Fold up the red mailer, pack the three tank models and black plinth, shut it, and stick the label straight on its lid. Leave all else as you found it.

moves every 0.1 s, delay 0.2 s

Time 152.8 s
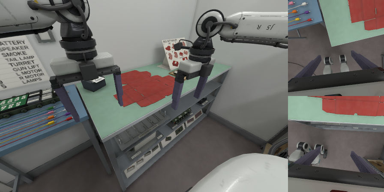C535 R544566335500600500585500553128e609504297 L464558313500600500585500553128e421502253 E468535

hold
E506500
E523500
E549500
E578500
E605501
E628501
E647501
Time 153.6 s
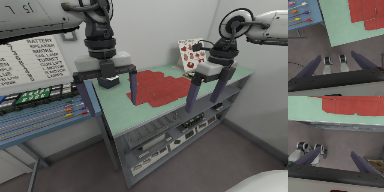C535 R562566326500600500592500538128e619504278 L479558318500600500592500538128e426502266 E478535

E661501
E669501
E670501
E664501
E652501
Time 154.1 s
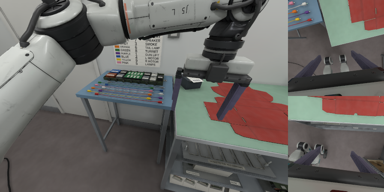C535 R615566243500600500588500453128e614504168 L556558302500600500588500453128e482502309 E528535

E634501
E611501
E584500
E554500
hold
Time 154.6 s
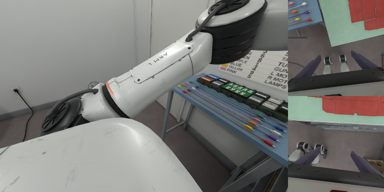C535 R597566164500600500536500407128e548504108 L590558247500600500536500407128e539502301 E569535

hold
hold
hold
hold
hold
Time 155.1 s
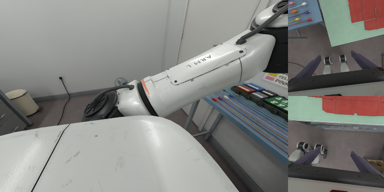C535 R583566147500600500518500402128e524504101 L592558230500600500518500402128e552502292 E580535

hold
E492500
E471501
E441502
E409503
E381504
E360504
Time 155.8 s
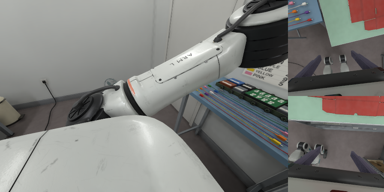C536 R594566161500600500533500406128e543504106 L591558244500600500533500406128e542502299 E571536

E349504
E347504
E356504
E375504
E403503
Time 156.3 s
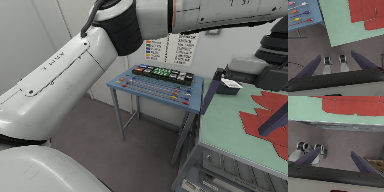C537 R615565245500600500589500454128e615503170 L555558303500600500589500454128e481502309 E527537

E437502
hold
hold
hold
hold
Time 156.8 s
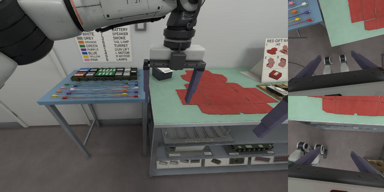C538 R597565291500600500600500495128e629503223 L519557319500600500600500495128e449501294 E503538

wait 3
R500498500 L500498500
R500493500e500493500 L500493500e500493500
R500486500e500486500 L500486500e500486500
R500481500e500481500 L500481500e500481500
R500476500e499478500 L500476500e501479499
